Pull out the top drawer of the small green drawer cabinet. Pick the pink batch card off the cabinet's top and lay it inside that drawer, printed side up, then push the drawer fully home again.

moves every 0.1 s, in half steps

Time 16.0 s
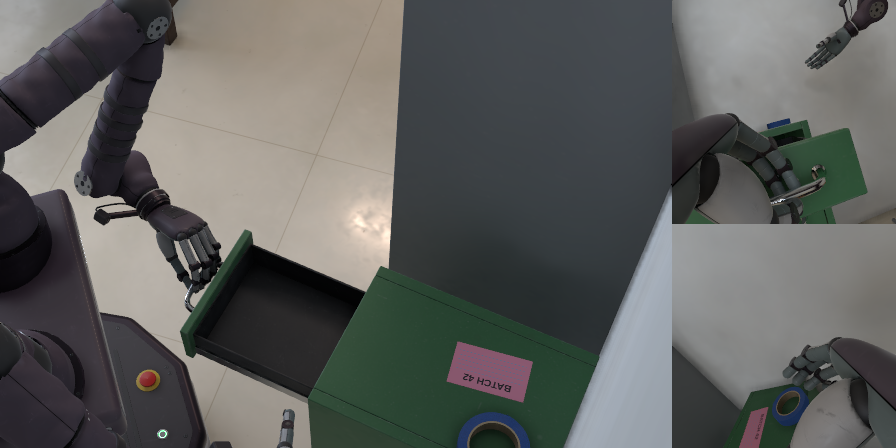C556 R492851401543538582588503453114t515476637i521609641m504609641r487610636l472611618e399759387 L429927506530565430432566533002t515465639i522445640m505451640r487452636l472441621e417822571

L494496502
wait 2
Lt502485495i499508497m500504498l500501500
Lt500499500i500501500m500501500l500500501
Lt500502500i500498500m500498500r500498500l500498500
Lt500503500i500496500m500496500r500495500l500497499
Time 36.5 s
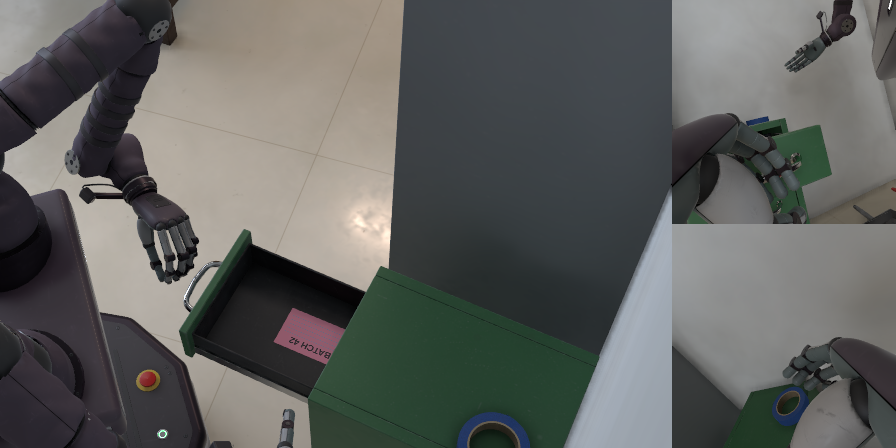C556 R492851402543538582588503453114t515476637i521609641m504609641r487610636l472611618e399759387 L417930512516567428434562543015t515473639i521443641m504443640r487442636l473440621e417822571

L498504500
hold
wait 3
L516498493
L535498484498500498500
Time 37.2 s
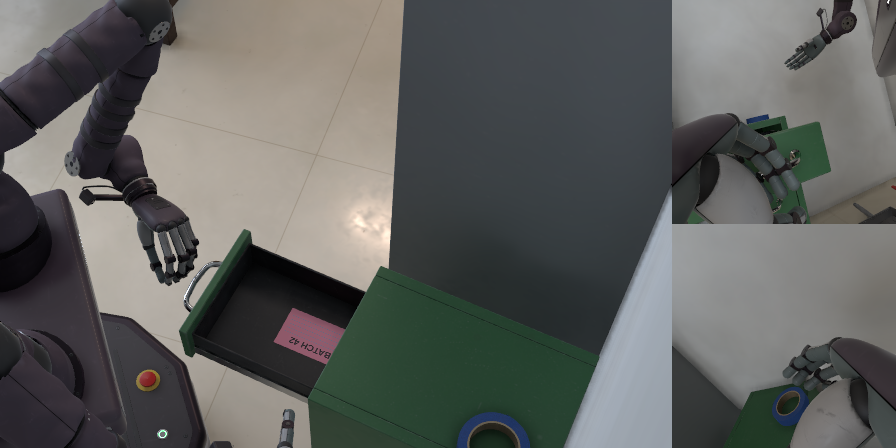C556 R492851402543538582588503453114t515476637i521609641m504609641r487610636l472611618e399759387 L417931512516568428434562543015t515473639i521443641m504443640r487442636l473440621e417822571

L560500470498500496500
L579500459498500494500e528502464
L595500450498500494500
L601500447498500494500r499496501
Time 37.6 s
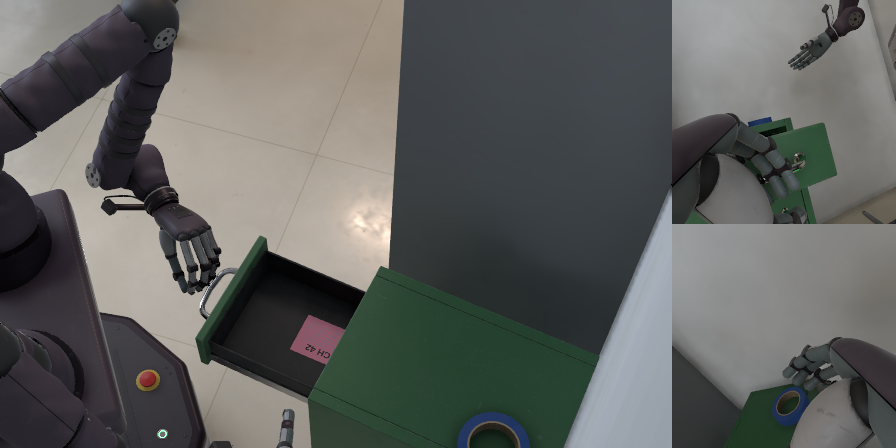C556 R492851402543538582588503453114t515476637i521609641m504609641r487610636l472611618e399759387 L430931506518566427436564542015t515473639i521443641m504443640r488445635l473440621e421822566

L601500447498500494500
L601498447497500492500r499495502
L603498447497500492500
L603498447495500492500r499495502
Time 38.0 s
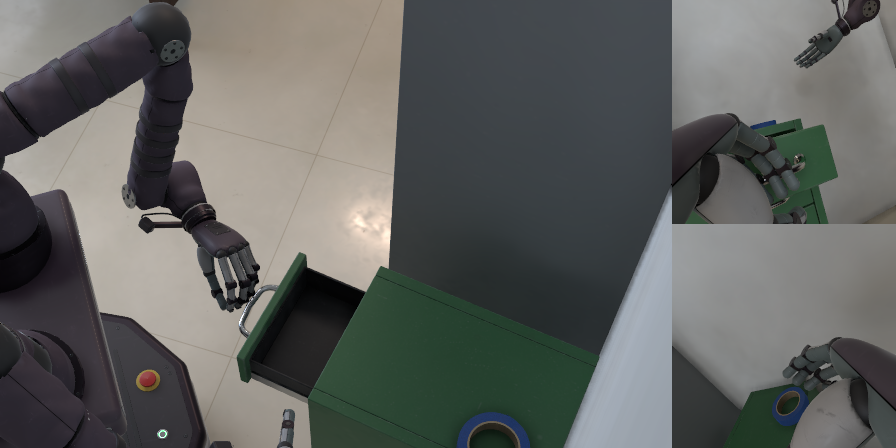C556 R492851402543538582588503453114t515476637i521609641m504609641r487610636l472611618e399759387 L448931497520564426438567541015t515473639i521443641m504443640r488444635l473440621e426823560

L601498447498500494500r500495502e527514456
L599498449498500494500r500494502e525514458
L589498454498500494500e523516460
L578500461498500494500
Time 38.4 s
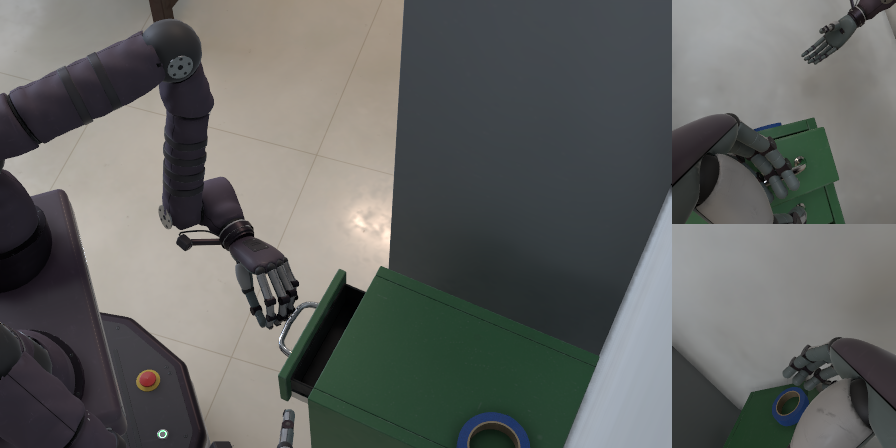C556 R492851401543538582588503453114t515476637i521609641m504609641r487610636l472611618e399759387 L465931489522562424441570540015t515473639i521443641m504443640r488441637l473440621e430825553

L562500468r499497500
L552498472500500496500
L541498479r499498500
L531498484
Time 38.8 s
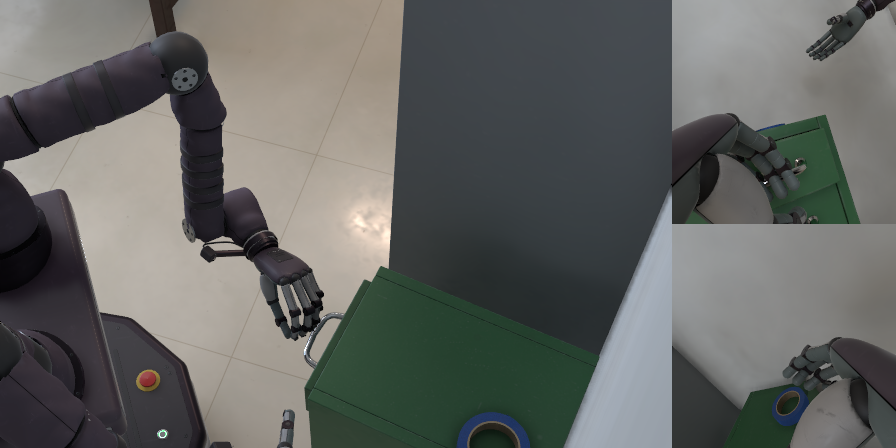C556 R492851401543538582588503453114t515476637i521609641m504609641r487610636l472611618e399759387 L474931484523561424442572539015t515473639i521443641m504443640r488441636l473440621e432828549

L523498486500500498500
L519498491r500499501
hold
L504500498r500501500
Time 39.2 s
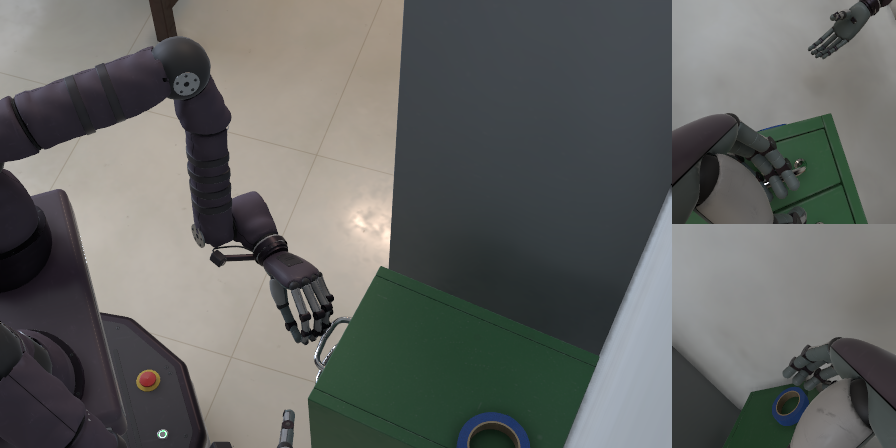C556 R492851401543538582588503453114t515476637i521609641m504609641r487610636l472611618e399759387 L479930482524560424443572539015t515473639i521443641m504443640r488441636l473440621e433828547

hold
hold
hold
L488496505t500512500i500488500m500488500r500489500l500488500
L475488512t500522500i500480500m500478500r499479500l500480500
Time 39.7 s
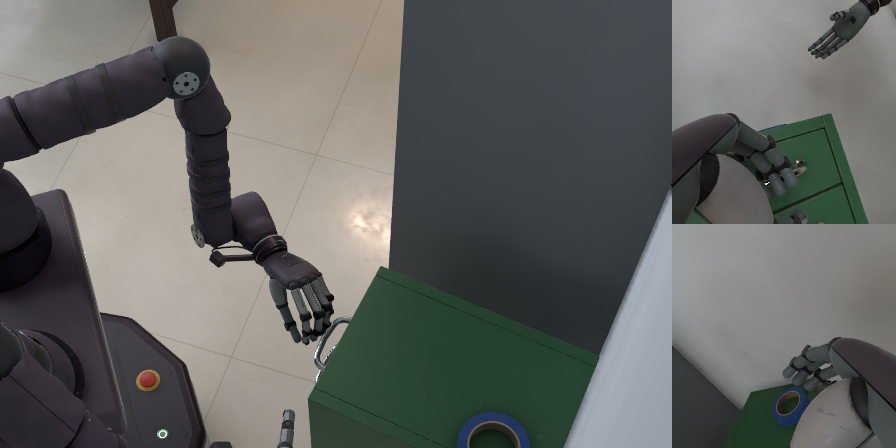C556 R492852401543538582588503453114t515476637i521609641m504609641r487610636l472611618e399759387 L478930482524560424443572539029t515480640i521436641m504436640r488435636l473432621e433828548

L453478523i500481500r500479500l500483500
L436468534r500486500l500489499
L421462541m500497500r500496500
L413458544l500498500
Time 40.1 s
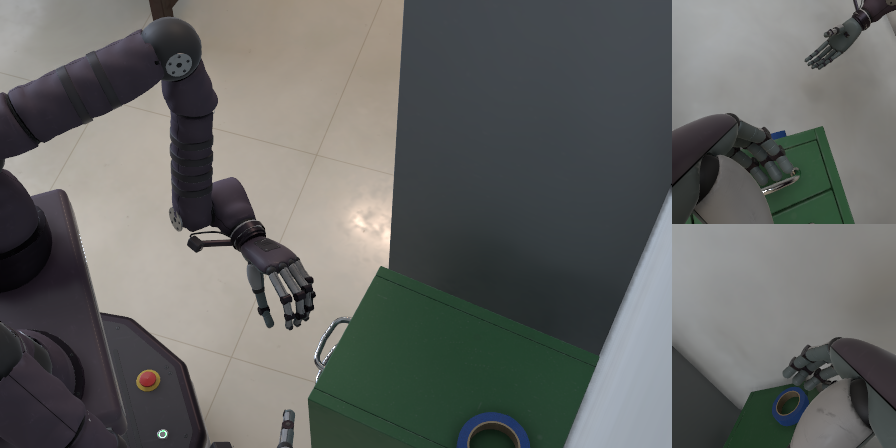C556 R492851401543538582588503453114t515476637i521609641m504609641r487610636l472611618e399759387 L467925487524560424443572539059t515495639i521421641m504421640r487418636l473417620e430822552

L413460542r500502500e474454528
L420462539e474460526
L438470530
L457478521
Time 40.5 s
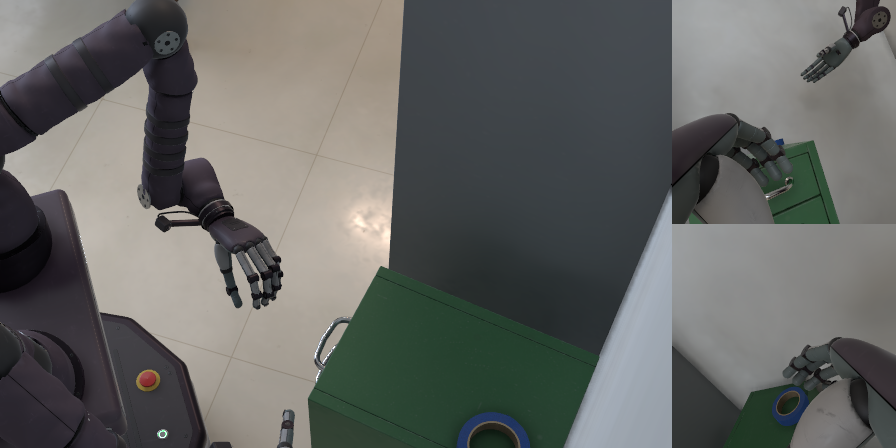C556 R492851401543538582588503453114t515476637i521609641m504609641r487610636l472611618e399759387 L454919494524561424443572539059t515495639i521421641m504421640r487420636l473417621e425815557

L475488512
hold
hold
hold
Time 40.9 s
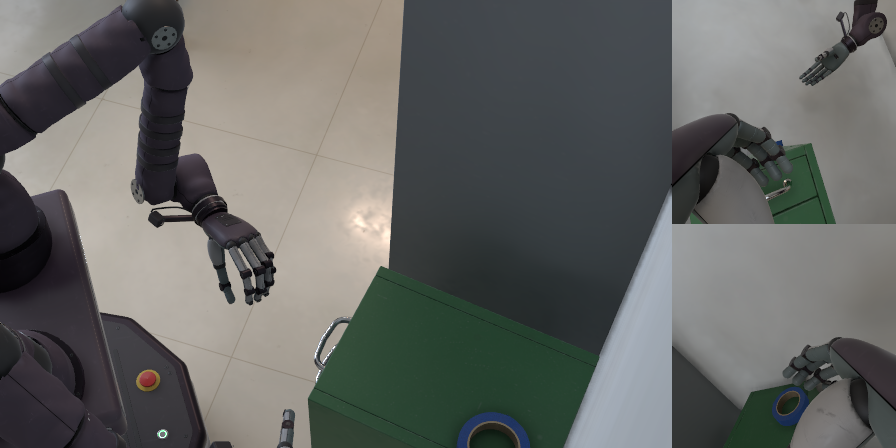C556 R492851401543538582588503453114t515476637i521609641m504609641r487610636l472611618e399759387 L452918495524560424443572539059t515495639i521421641m504421640r487420636l473417621e424813558

hold
hold
hold
hold
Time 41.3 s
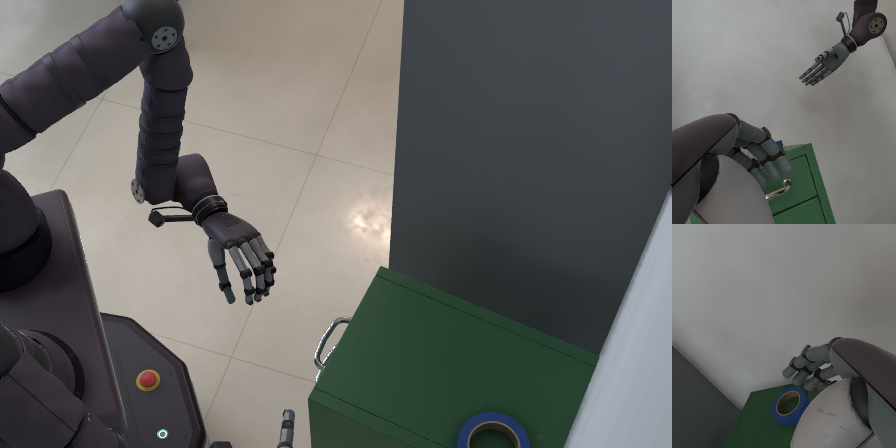C556 R492851401543538582588503453114t515476637i521609641m504609641r487610636l472611618e399759387 L452918495524560424443572539059t515495639i521421641m504421640r487420636l473417621e424813558

hold
hold
hold
hold
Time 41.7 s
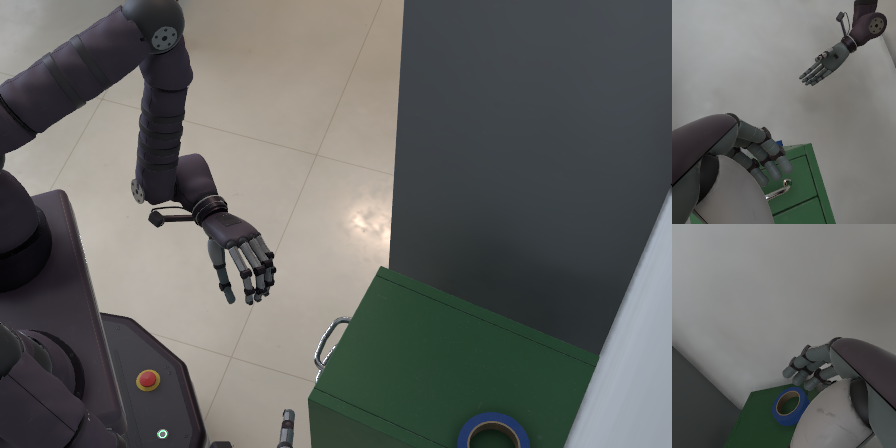C556 R492851401543538582588503453114t515476637i521609641m504609641r487610636l472611618e399759387 L452918495524560424443572539059t515495639i521421641m504421640r487420636l473417621e424813558

done
